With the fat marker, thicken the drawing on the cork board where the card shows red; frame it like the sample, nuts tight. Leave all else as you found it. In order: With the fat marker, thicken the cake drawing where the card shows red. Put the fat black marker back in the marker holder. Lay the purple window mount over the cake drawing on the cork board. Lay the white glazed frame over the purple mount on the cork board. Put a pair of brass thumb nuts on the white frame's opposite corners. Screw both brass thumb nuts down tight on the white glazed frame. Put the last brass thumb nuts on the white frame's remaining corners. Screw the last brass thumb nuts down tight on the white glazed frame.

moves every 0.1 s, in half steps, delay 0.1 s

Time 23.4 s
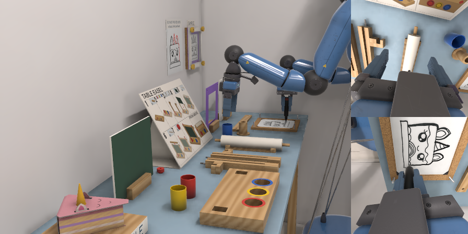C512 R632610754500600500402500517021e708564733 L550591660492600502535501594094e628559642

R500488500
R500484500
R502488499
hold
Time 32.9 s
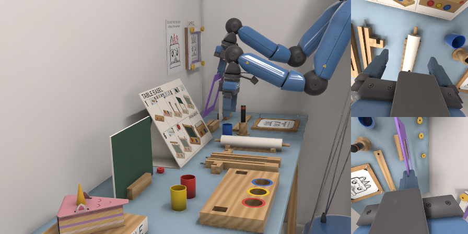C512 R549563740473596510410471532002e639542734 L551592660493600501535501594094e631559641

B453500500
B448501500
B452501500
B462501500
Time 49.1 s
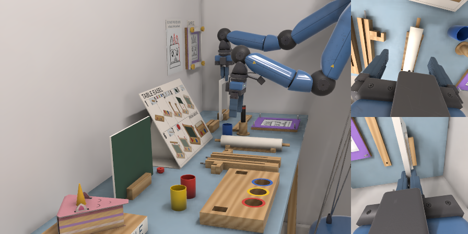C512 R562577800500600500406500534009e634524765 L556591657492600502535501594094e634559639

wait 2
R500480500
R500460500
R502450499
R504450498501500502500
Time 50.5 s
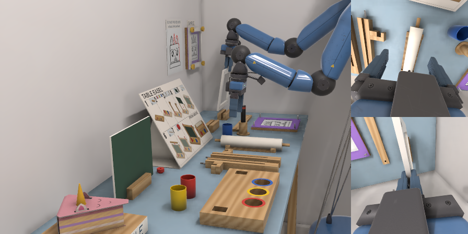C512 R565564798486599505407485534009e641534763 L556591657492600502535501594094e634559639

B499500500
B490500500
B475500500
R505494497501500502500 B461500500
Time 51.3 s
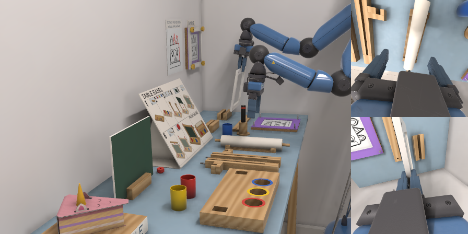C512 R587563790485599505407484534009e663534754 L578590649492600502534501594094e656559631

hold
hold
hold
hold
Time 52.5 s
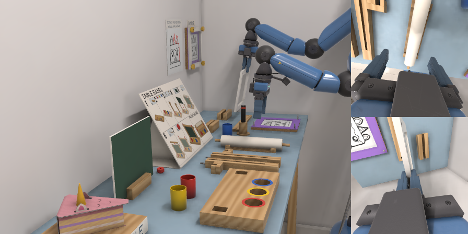C512 R588566789482598509409480536009e667540751 L577591649492600501535501594094e656559631

R521524456519516531500
R524532453523516533500
R528536451524514535500
R531538450524512535500
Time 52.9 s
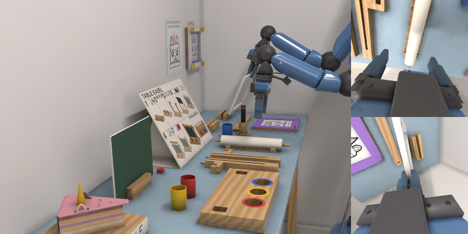C512 R592571780464590525419457540009e681552741 L578591649492600502535501594094e656559631

R535538448524510535500
R541540447524508535500
R545542450524504535500
R548544448524500537500
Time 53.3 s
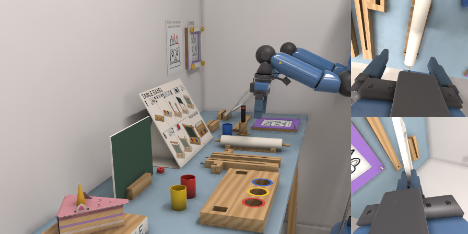C512 R601581767442568546441427534009e714564726 L578591649492600502535501594094e656559631

R552546446523498538500
R555548449520496537500
R559550452518492533500
R558548454517488530500
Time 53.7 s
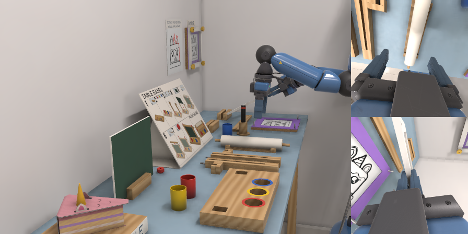C512 R611590757428543554462410521009e734565725 L578591649492600502535501594094e656559631

R553546459514488529500
R553544463511486528500
R554544465510484526500
R557544466509482524500
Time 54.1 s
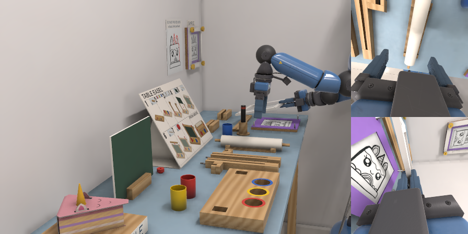C512 R624601748415520549481402507009e748562728 L578591649492600502535501594094e656559631

R557544466508480525500
R547536473506482522500
R535526481503486516500
R519512489500492509500
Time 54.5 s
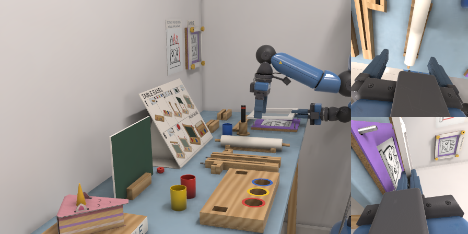C512 R637612740407501536499400500009e752561730 L578591649492600502535501594094e656559631

hold
hold
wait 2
R502500499
R504504500504500503500
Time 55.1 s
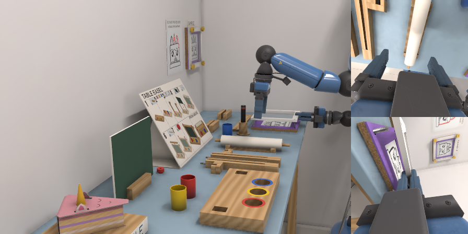C512 R638613739406499534501400500009e753561730 L578591649492600502535501594094e656559631

R504506500
R503506501
R500506500
R500508500
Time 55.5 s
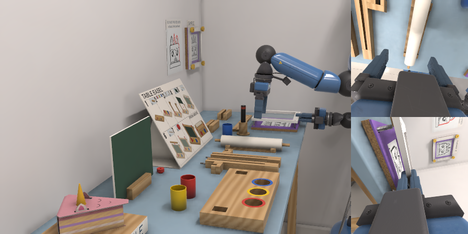C512 R639615739406498534502400499009e751561730 L578591649492600502535501594094e656559631

R500508500
R500506500
R500508500
R500510500
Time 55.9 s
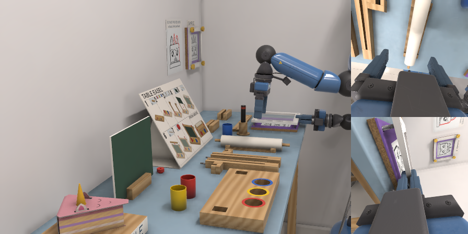C512 R639617739406498534502400499009e750561730 L578591649492600502535501594094e656559631

R500508500499502498500
R500504500497502493500
R502500499497500493500
R502498499
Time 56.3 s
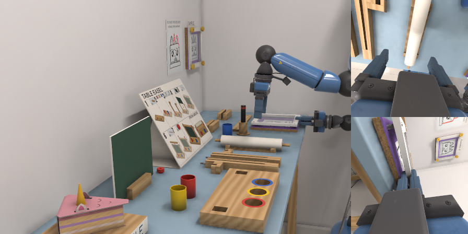C512 R639618739406501535499400500009e750561730 L578591649492600502535501594094e656559631

R500498500
hold
hold
R500496500 L496496506500498500460
R500496500500500500510 L492492515499496503460
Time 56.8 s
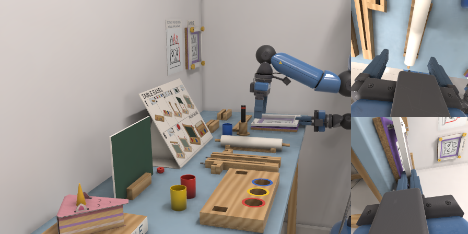C512 R639618739406503535497400501009e751561730 L578591649492600502534501594094e656559631

R500498500500500500507 L487490519500494504460
R504498498 L484488523500494504460
R517498494 L481486529499494503467
R532504489 L478486533499492503500
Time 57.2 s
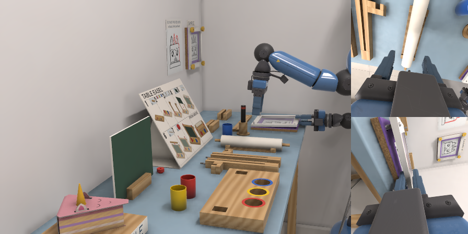C512 R639617739406503535497400501019e752561731 L575589654489599501530502595051e653557634

R540502485 L475484536500490504500
R538498486497500499500 L476482538501488506500
R525490492490508498500 L477480540501488506500
R505480502479518497500 L474480539499490507500
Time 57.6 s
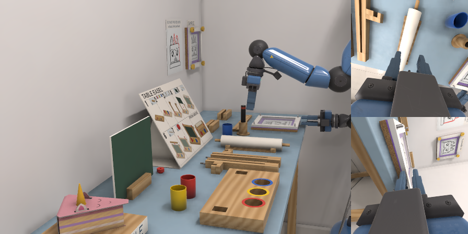C512 R646618736406504535497400502016e754559736 L570586661486599500523503597040e649555637

R481470507468526493500 L473480540499490507500
R457462507458532491500 L473482540501490506500
R433454508453534489500 L474482539501490506500
R416452509453532489523 L473482537501490506500
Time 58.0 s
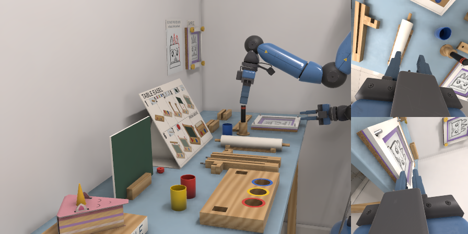C512 R641610738417521551495405530016e752560738 L563581671481598498514505599040e643551643

R407452509455530490500 L474482539501490506500
R402452509457528489500 L474482539501490506500
R399454511460524490500 L473480542503490505500
R398456509462520490500 L473480540503490505500
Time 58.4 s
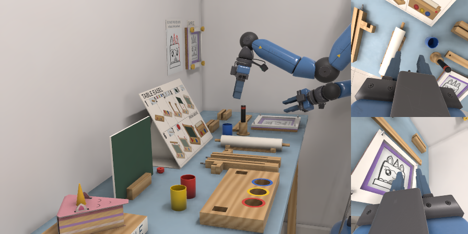C512 R623601740430542557498418558038e739564729 L558577678477597497507505600040e639547647

R400456508463518491500 L474482539501490506500
R400454508463518491500 L474482539501490506500
R400452508463518491500 L474480539501490506500
R400450508463516491500 L474480539501490506500
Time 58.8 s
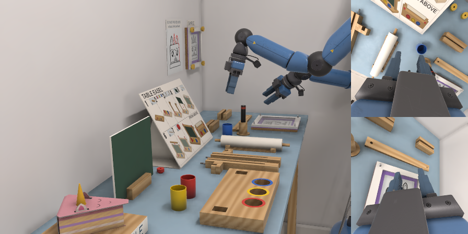C512 R597589742443565550504441581039e705563723 L552573688473596496498504600040e633540655

R401452510464512490500 L474482539501490506500
R401448510462512490500 L475480541502490508500
R402446509460512490500 L476480538503490507500
R404444508460508490500 L477482535503490505500
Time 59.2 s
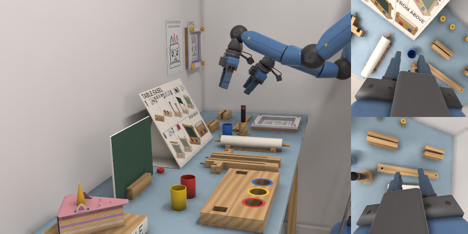C512 R574578744453581534510466594039e675551725 L546569697469595494489503599040e629533660

R410442508461506488500 L479484535501492506500
R422444509464504489500 L482484531501494506500
R444456507472502492500 L485486525502494504500
R464468504480502494500 L487488519502494504500
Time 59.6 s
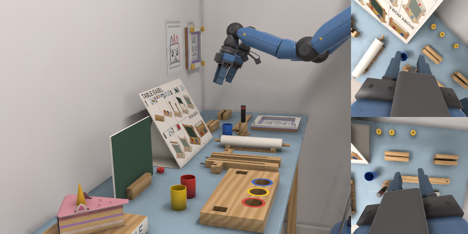C512 R555566746462592511513493599039e654531732 L541566704465594493483501599040e626527665

R482482500 L490490516502496504500
R496494500496500502500 L494494512501498502500
L498496505
R500500500500500500500
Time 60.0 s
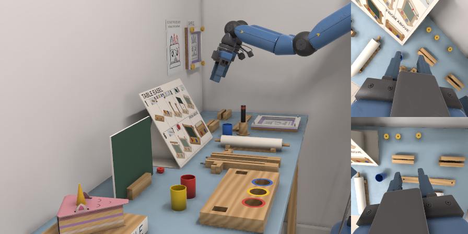C512 R552564747463593505513500599039e651527734 L539564708464593492480500598040e625524667

R500500500
hold
hold
hold
hold
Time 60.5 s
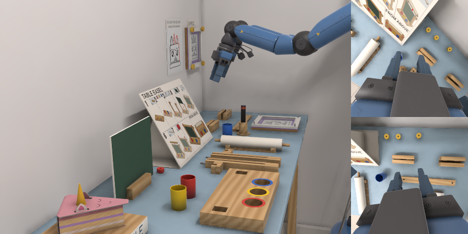C512 R552564747463593505513500599039e651527734 L539564708464593493481500598040e625524667

L502498499
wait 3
B502499500
B506498500
L500500500 B511497500
B516497500
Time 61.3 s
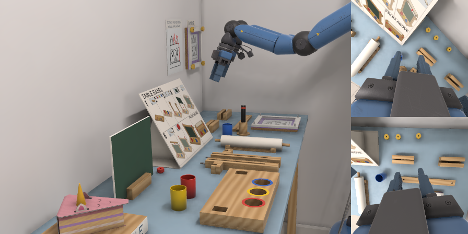C512 R551563747463593505513500599039e649527735 L538563708464593493481500598040e623524669

B521496500
B524495500
B525494501
B527493501
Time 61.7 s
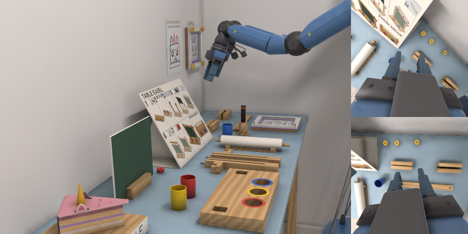C512 R544564752463593505513500599039e643527739 L531564713464593493481500598040e617524672

B528493500
B527494500
B526494500
B524494500
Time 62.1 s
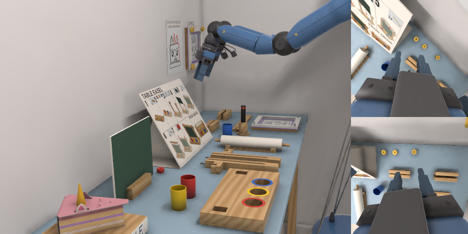C512 R532564760463593505513500599039e630527748 L519564721464593492480500598040e604524681

B522495500
B518496500
B515497500
B510497500
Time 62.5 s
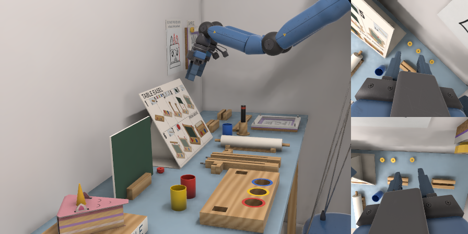C512 R524564765463593505513500599039e624527752 L512564725464593492480500598040e598524685

B506498500
hold
hold
hold
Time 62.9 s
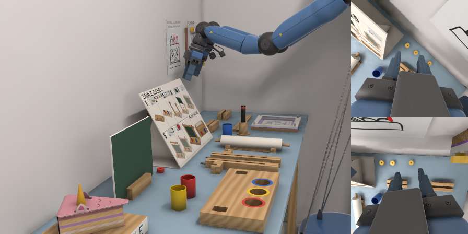C512 R522564766463593505513500599039e621527754 L509564727464593492480500598040e595524687

hold
hold
hold
R500502500 L500502500
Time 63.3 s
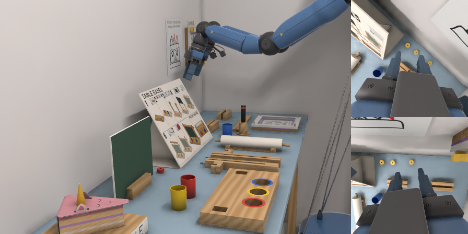C512 R522564766463593505513500599039e621527754 L509564727464593493480500598040e595524687

R502508499e500510500 L502508499e500510500
R502518499e500522500 L502518499e500520500
R500530500e500532500 L500530500e500532500
R498540501e500538500 L498540501e500538500
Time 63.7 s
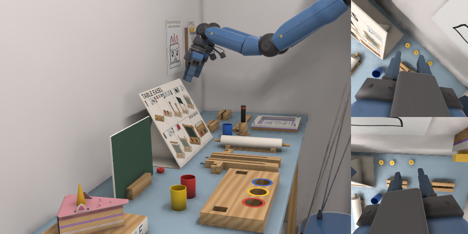C512 R522567766463593505513500599039e621531754 L510567727464593493480500598040e595528687

R500548500e502542499 L500548500e502542499
R500546500e502542499 L500546500e502540499
R502544499e500540500 L502544499e500540500
R502536499e500538500 L502536499e500538500
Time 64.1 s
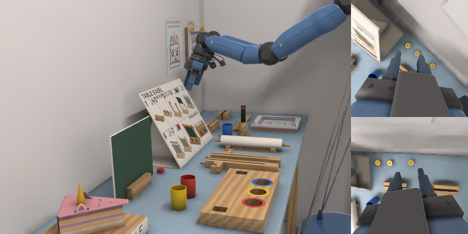C512 R522577766463593505513500599039e621540754 L509578727464593493480500598040e595537686

R500536500e500538500 L502536499e500538500
R500534500e500538500 L500536500e500538500
R500538500e500540500 L500538500e500540500
R500540500e500540500 L500540500e500540500
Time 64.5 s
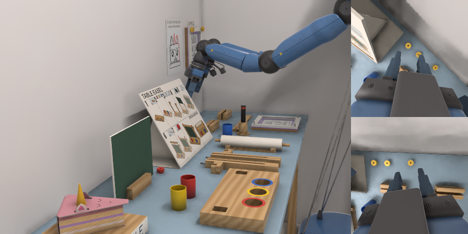C512 R522586766463593505513500599039e621549754 L509586727464593493480500598040e595546686

R500538500e500540500 L500538500e500540500
R500536500e500540500 L502538499e500540500
R502538499e500540500 L502538499e500540500
R502538499e500540500 L500538500e500538500
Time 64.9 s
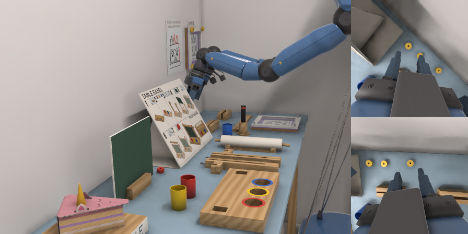C512 R522594766463593505513500599039e621556754 L509594727464593493480500598040e595553686

R500538500e500540500 L500538500e500538500
R500538500e500538500 L500538500e500540500
R500538500e500538500 L500536500e500540500
R500538500e500540500 L500538500e500540500
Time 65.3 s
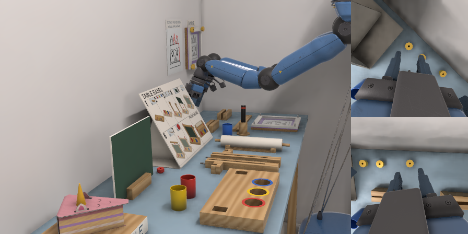C512 R522604766463593505513500599039e621567753 L509604727464593493480500598040e595564686

R500538500e500540500 L502538499e500540500
R500532500e500538500 L502532499e500538500
R502522499e498532501 L500522500e498532501
R502510499e498518501 L500510500e498518501
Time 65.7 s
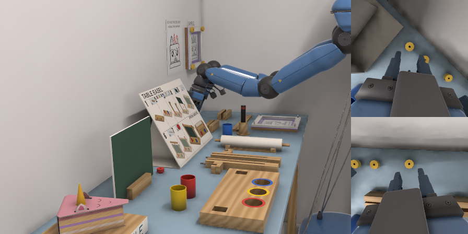C512 R522611766463593505513500599039e621573754 L509611727464593493480500598040e595570686

hold
hold
hold
hold
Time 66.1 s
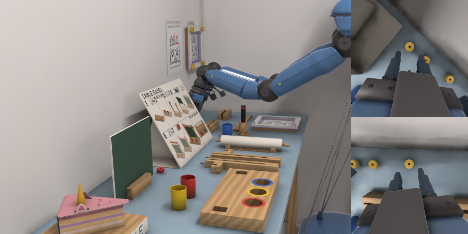C512 R522612766463593505513500599039e621575754 L509612727464593493480500598040e595573687

R498502501 L498502501
R490512503 L490512498
R481524502 L482524495
R477538502 L480540494
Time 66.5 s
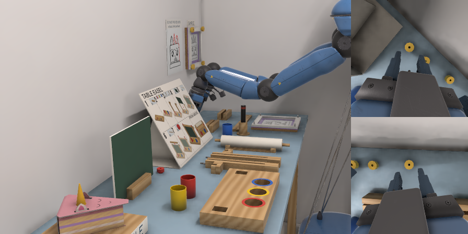C512 R520614766463593505513500599039e620573754 L508614727464593492480500598040e594571686

R479548501 L480548494
R484542503 L485542496
R490528503500500500461 L490526498501500502460
R496514500 L495512498
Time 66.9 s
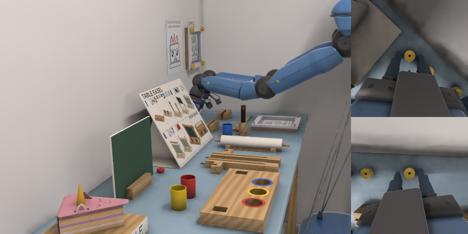C512 R516623767463593505513500599039e617570754 L504623726464593492480500598040e592569686

L497506499500500500500
R500500500
hold
hold
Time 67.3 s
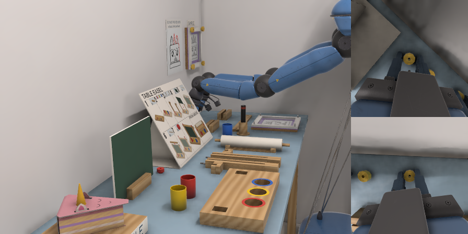C512 R516624767463593505513500599024e616568754 L503625726464593493480500598026e591568686

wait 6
R500502500
hold
hold
L500498500
R501496502 L500494500
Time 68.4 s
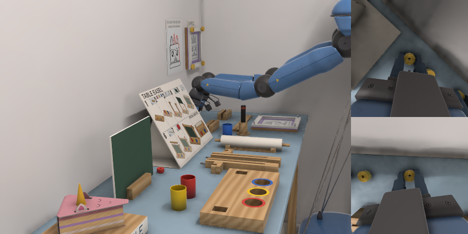C512 R516624767463593505513500599024e616568754 L503625726464593493480500598026e592568686

R501486502e502486499 L500484500e500484500
R500470500e500470500 L500472500e500470500
R501458497e500462500 L502458499e500462500
R501452497e502462499 L504452498e502462499
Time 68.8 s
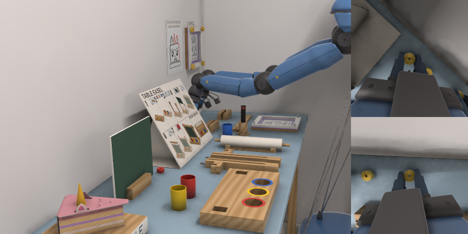C512 R516619767464593505513500599024e617563754 L503619726464593493480500598026e592563686

R502450499e500460500 L502450499e500460500
R500454500e500460500 L500454500e500458500
R500458500e500460500 L500458500e500460500
R500462500e500462500 L500462500e500460500
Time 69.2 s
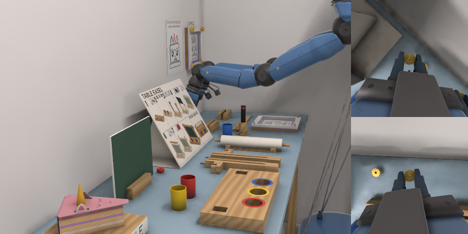C512 R516608767463593505513500599024e617554754 L503608725464593493480500598026e592554686

R502462499e502462499 L500462500e500460500
R502458499e502462499 L500458500e500460500
R500460500e500462500 L502460499e500462500
R500464500e500462500 L502462499e500462500
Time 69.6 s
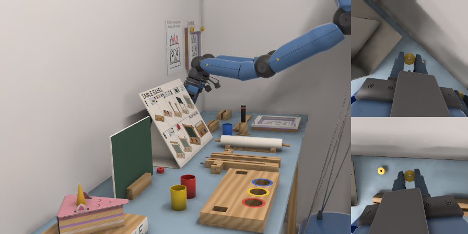C512 R516601767463593505513500599024e617548754 L503601726464593493480500598026e592547686

R501462502e500462500 L500462500e500462500
R501462502e500464500 L500462500e500462500
R502462499e500464500 L500462500e500464500
R502462499e502464499 L503462501e500462500
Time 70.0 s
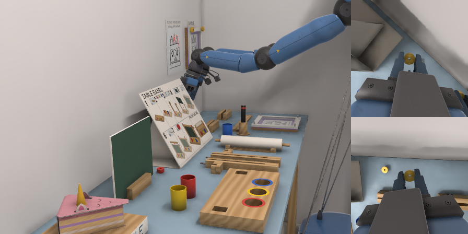C512 R516592767464593505513500599024e617537754 L503591726464593493480500598026e592537686

R500460500e500460500 L502460499e500460500
R500460500e500460500 L502460499e500460500
R502460499e500462500 L500462500e500460500
R502462499e502462499 L500462500e500460500
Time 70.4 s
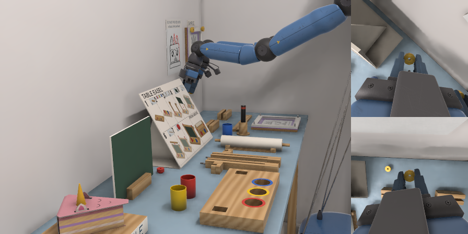C512 R516583767463593505513500599024e617528754 L503583726464593493480500598026e592528686

R500466500e500460500 L500466500e500460500
R500476500e500464500 L500474500e500464500
R500486500e500480500 L502486499e500480500
L502496499
